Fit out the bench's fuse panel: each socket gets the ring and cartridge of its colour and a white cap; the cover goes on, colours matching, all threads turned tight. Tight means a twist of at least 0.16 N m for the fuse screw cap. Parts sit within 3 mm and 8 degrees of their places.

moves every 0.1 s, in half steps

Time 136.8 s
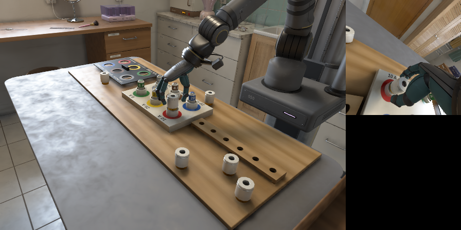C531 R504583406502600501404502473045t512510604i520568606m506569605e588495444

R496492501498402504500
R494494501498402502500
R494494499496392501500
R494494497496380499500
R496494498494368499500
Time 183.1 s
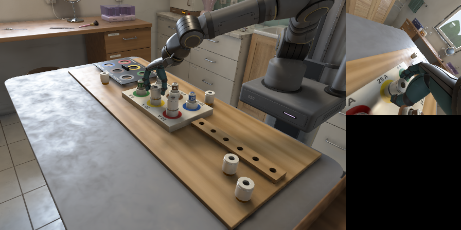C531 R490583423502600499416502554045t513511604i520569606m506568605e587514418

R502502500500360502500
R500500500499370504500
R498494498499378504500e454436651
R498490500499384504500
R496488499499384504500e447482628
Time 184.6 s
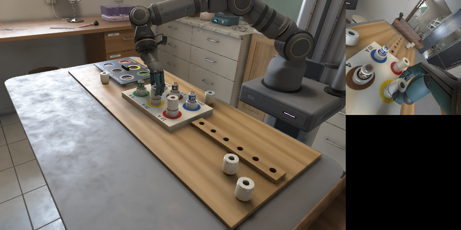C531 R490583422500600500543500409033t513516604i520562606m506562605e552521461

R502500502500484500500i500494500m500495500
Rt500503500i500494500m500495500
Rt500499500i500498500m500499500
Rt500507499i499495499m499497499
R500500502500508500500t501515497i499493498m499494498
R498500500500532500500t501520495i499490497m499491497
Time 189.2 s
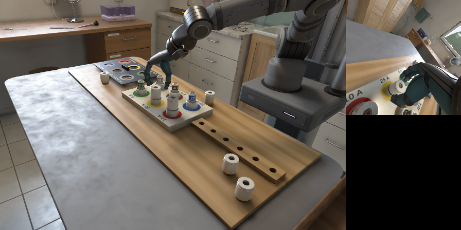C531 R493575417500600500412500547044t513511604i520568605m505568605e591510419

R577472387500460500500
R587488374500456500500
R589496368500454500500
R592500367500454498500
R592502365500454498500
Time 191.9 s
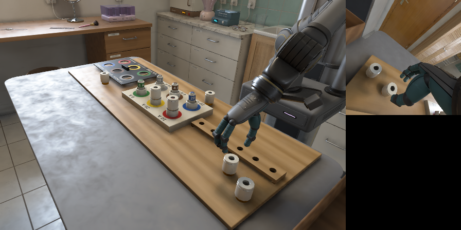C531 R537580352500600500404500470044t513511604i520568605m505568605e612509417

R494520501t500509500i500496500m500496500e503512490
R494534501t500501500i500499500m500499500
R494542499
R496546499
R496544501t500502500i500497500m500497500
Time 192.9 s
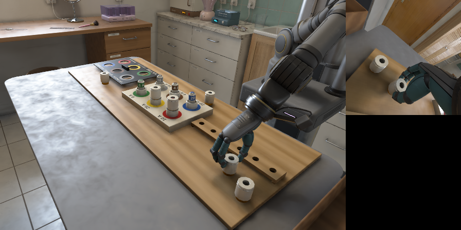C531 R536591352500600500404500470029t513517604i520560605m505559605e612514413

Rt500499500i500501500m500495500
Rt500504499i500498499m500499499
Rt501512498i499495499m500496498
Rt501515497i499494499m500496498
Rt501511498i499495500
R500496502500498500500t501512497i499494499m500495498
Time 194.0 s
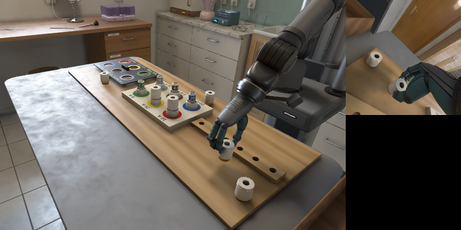C531 R534585358501600501412501453027t513519604i520559605m505558605e606505421

R457454615498416500500t501517496i499491498m500492498
R457456615498416502500t501519495i499490498m500491497
R454456621500414502500e432466618
R452458627498410502500e450482592
R449460635498402502500
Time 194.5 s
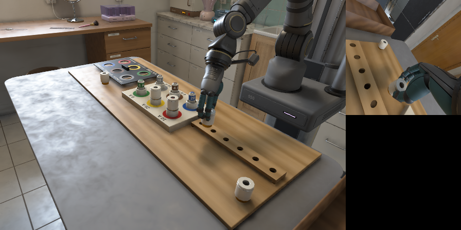C531 R525577383501600502455502411026t513519604i520559605m505558605e590493447

R444462640496398499500
R441460646496394499500
R441462650496392499500
R442464654498392498500
R444466656498392498500
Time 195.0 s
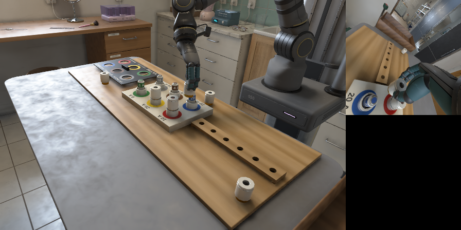C531 R514570411499600500523500403026t513519604i520559605m505558605e578496455

R444474656500394498500
R447486648500400498500
R459508616502418498500
R474526579502440496500
R486528543502464496500
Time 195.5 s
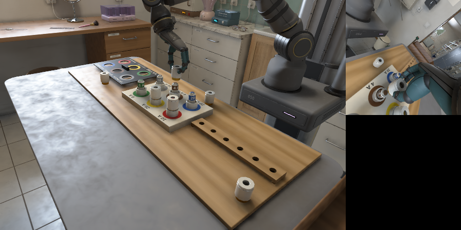C531 R506569434499600500571500430026t512519604i520559605m505558605e562508459

hold
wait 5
R500500498
hold
hold
R500502498
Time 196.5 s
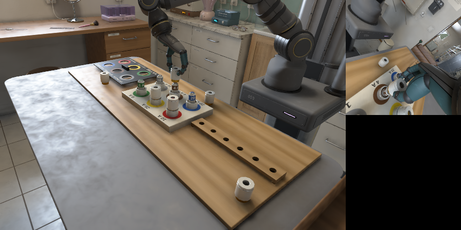C531 R505571435500600500575500434026t512519604i520559605m505558605e560511459

R500504500
R498508500
R498510500
R498512500
R500512500
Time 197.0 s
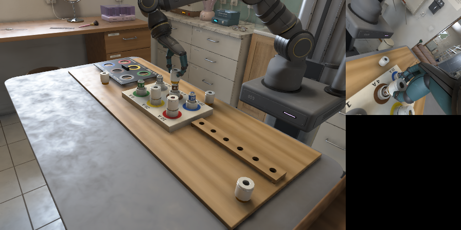C531 R505573435500600500575500434026t512519604i520559605m505558605e559511458

R500514500
R500514500
R500514500
R500514500
R500514498
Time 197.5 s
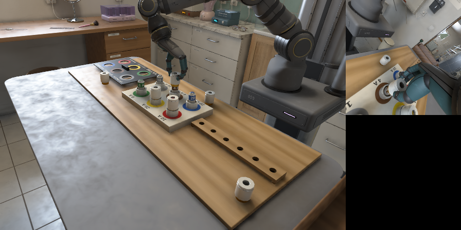C531 R505576435500600500575500434026t512519604i520559605m505558605e559512458

R500514498
R502514498
R502514498
R502514498
R500514498
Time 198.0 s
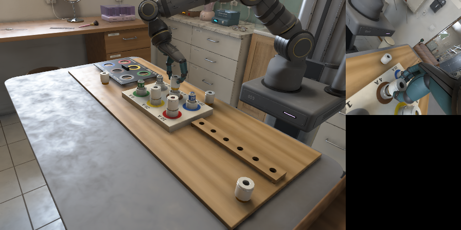C531 R505578435500600500575500434026t512519604i520559605m505558605e559512458

R500514500t503519495i498490497
R500514500
R500512500
hold
hold
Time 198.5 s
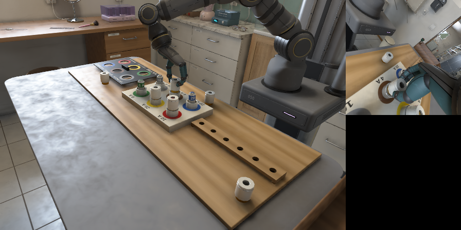C531 R505581435500600500575500434026t514519604i520558605m505557605e558513458

hold
R500502500500530500500
R500502500500562500500
R500502500500602500500
R500502500500630500500
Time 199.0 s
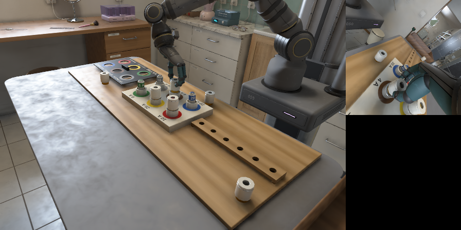C531 R505581435500600500550500414026t513519604i520558605m505557605e561509460

R500502500500646500500
R500502500500656500500t501519495m500493498
R500502500498658500500
R500502500498658500500
R502502500498654500500
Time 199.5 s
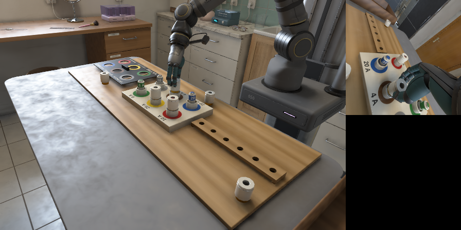C531 R505581435500600500454500411026t512518604i520558605m505557605e580495461

R502502500500648498500
R502502500500630500500e570478475
R502502500500610502500
R500502498500592502500
R500504498498584502500t504518495i499490498m500490497
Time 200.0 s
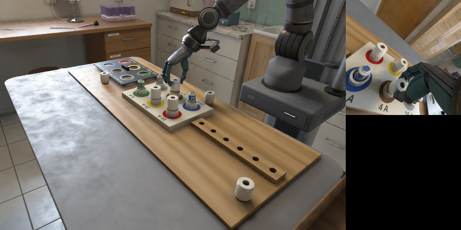C531 R506581435501600501404501471026t511520604i520559605m505558605e593490457

R500504498498586502500
R500504498500594502500
R498502498502604502500
R498500498504620501500e535574335
R498500498504636502500
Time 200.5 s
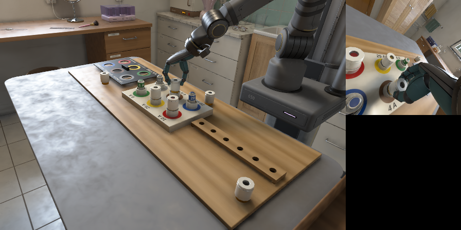C531 R506581435501600499407502535026t512520604i520559605m505558605e599495436

R498500498504648502500
R498502498502654502500
R498502498502658500500
R500502498502656500500
R500504498502644498500
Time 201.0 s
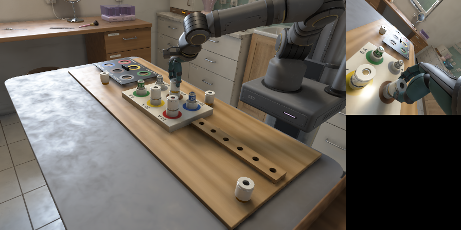C531 R506581435499600499480501598026t511519604i520558605m505558605e592517414

R500504498502624498500t504515496i499493498m500493497
R500504498500588498500t502506499i500497499m500497499
R500502498500554498500t500499500i500501500m500501500
Rt500499500
R498502500500508498500t500498500i499502500m500501500
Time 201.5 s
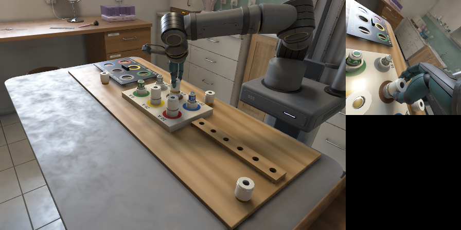C531 R506581435500600500528500596029t511517604i521560605m505559605e579526414

R498502500500478500500t500498500m500502500
R500500500500448500500t501495500i500505500m500506500
R500500500500412500500t501493500i500508500m500510500
R500498500500386500500t501495500
R500498500500368500500t501497500i500504500m500504500
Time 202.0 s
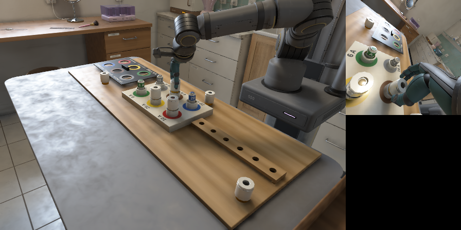C531 R505581435500600500484500599045t512511604i520568605m505569605e587521413

R500498500500360500500i500501500
R502500500502358500500m500499500
R500502500502358502500
R500502500500356502500
R500504500500358500500
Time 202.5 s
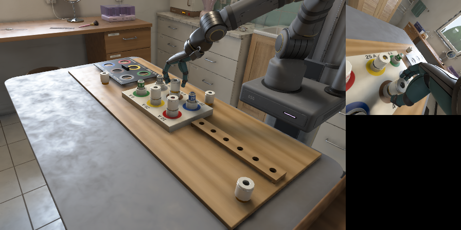C531 R506582435501600500411501546045t512510604i520568605m505569606e600502426

R500502498498374502500
R498498498498394502500
R496492498498412504500e473468616
R496490499499420504500e477484588
R498492502500422502500
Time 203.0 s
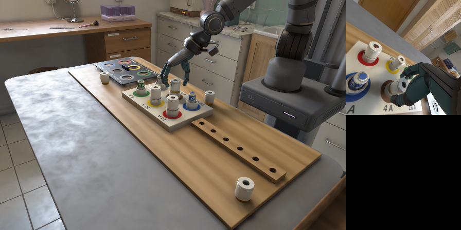C531 R506582435501600500402501481045t513510604i520568605m505569606e594491453

R498494502500418502500
R496494499500416502500
R496494499498402504500
R496496498498384504500
R496496499498368502500
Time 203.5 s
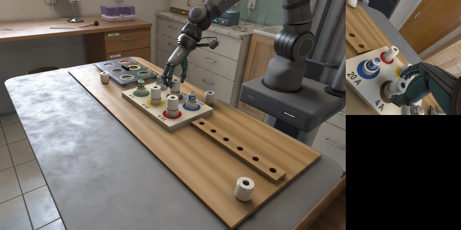C531 R506582435501600501432501427045t513510604i520568605m505569606e588492459

R496498499498360502500
R498500502498358502500
R500500502498356500500
R500500502498356500500
R502500502500356498500t500501500i500499500m500499500
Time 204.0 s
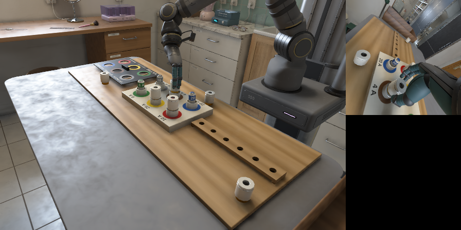C531 R505581435499600500519500402045t513510604i520568605m505569606e570501460

R502502502500368498500t500505500i500495500m500495500
R502500502500384498500
R500500502500416498500t500505500i500495500m500495500
Rt500504500i500495500m500495500
R500500500500478500500t500504500i500495500m500494500
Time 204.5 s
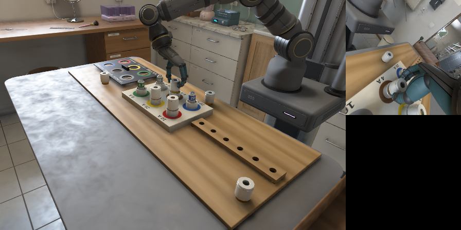C531 R505581435500600500574500432032t513516604i520561605m505562606e559512457

Rt500504500i500495500m500494500
Rt500504500i499500500m500494500
Rt500501500i500499500m500498499
Rt501509498i499496499m500496498
R500500500500522500500t501514497i499492498m500494497e510488497
R500500500500552500500t501513497
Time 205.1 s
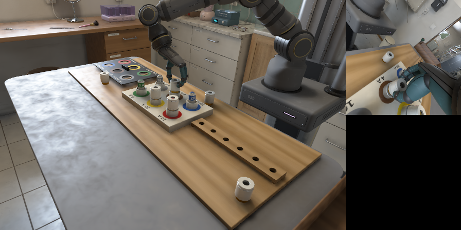C531 R505582435500600500574500433027t513519604i520559605m505559605e558512457

R500498500500590500500t501513497i499492499m500492498
R500498500500620500500
R498498500500640500500t501514497
R500500500498652500500i499493498
R500500500498656500500t502517496i499492498m499492497
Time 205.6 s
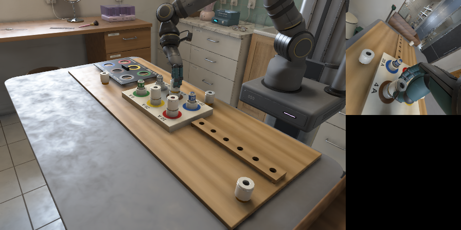C531 R505582435500600501509501400027t512518604i520558606m506558605e570501459

R500500502498656500500t502519495
R500500502500654500500t502520495i499492498m500492497
R502500502500652498500m500492497
R502500502500638500500
R500500502500616500500t503519495m500491497
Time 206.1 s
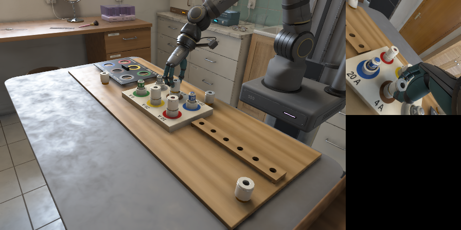C531 R506582435501600501426501432026t511519604i520558605m505558605e589491459

R500500500500594502500
R498502498500582502500t503517495i498489497m500489496e529500445
R498502498500582502500
R498502498502590500500e533522387
R498500498504598501500
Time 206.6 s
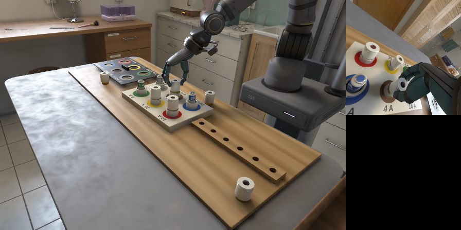C531 R506582435502600498400501496026t512520604i521559605m505559605e595491449

R498498500506614501500
R498498500506630501500
R498498500506644503500
R498498498506652501500
R500500498504654501500
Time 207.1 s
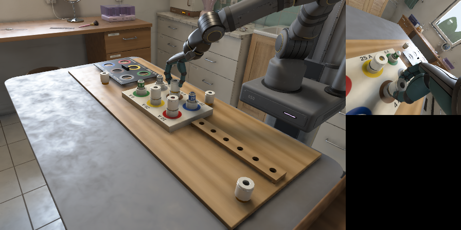C531 R505582435501600499431501572026t512519604i520558605m505558605e599507420

R500500498502656500500
R500502498502646498500t504519495i498491498
R500502498502630498500t504518495m499491497
R500502498502598496500t502509498i499496499m500496499
R500500498502564498500t499500500i501500500m501500500
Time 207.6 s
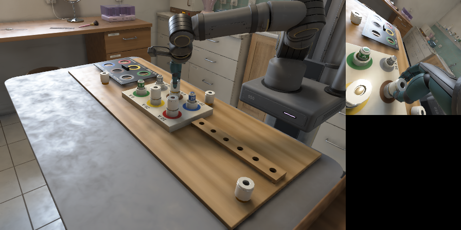C531 R506582435499600499516501599026t512519604i520559605m505558605e582524413

Rt499499500i500501500m501501500
Rt500498500i500501500m500501500
R500500500500486500500t500498500i500502500m500501500
R500500500500456500500t500496500i500503500m500503500
R500500500500420500500t501493500i500508500m500508500
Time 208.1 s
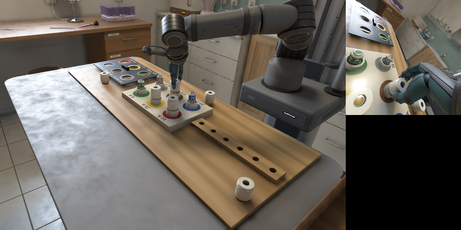C531 R506582435500600500523500597033t511516604i521562605m506561605e580525414

R498498502500392500500i499507500m500509499
R500498502500372500500i499504500m500505500
R500498502502362500500
R502500500502358500500
R500500500502358500500
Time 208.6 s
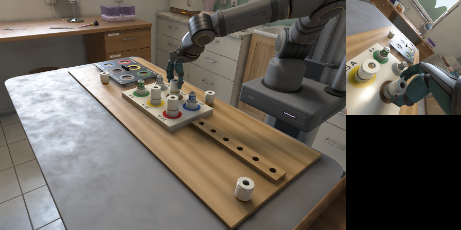C531 R505582435500600500446501584045t512510604i520568605m506569605e596511417

R500502500500356500500
R500504500500356500500
R500502498500368502500
R498498498498388504500
R498494498498408504500e472462625
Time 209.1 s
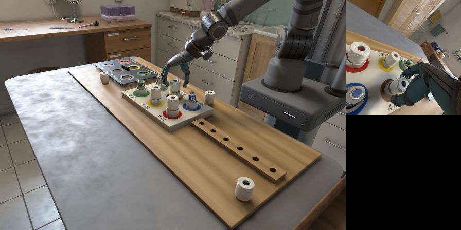C531 R506583435502600500402502517045t512510604i520568605m506569605e596493443

R496490499498418504500
R498492502500422502500
R496492501500420502500
R496492499500418502500
R496494498498410502500
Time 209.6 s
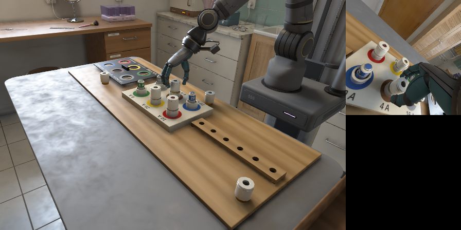C531 R506582435501600501409502459045t512510604i520568605m506569605e591490459

R496496498498394502500
R496498498498376502500e431526503
R496498499498364502500
R498500500498358502500
R500500502498356502500
